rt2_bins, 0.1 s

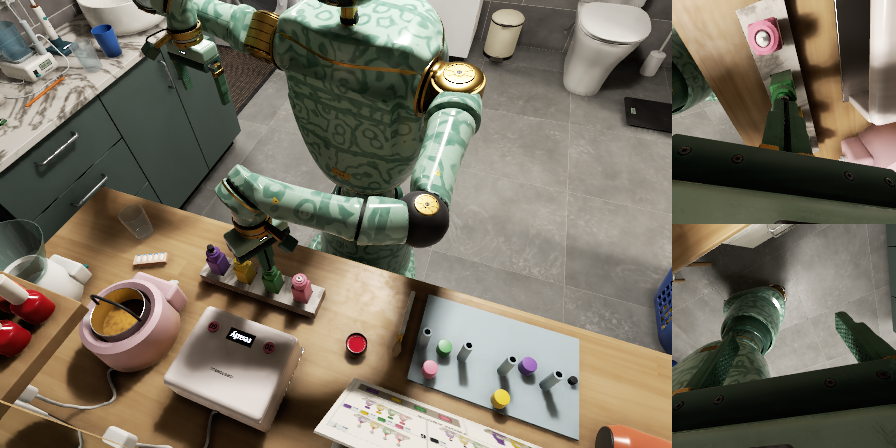R 288 -281 284, 0 0 -100, 0 -100 0, 110. L 520 53 128, 1 0 -100, 95 -31 1, 4. Base. Camera 792 431 805, -50 -36 -79, -54 84 -4

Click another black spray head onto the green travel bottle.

0 128 128 128 128 128 128 0 128 128 128 128 128 128 239 128 128 128
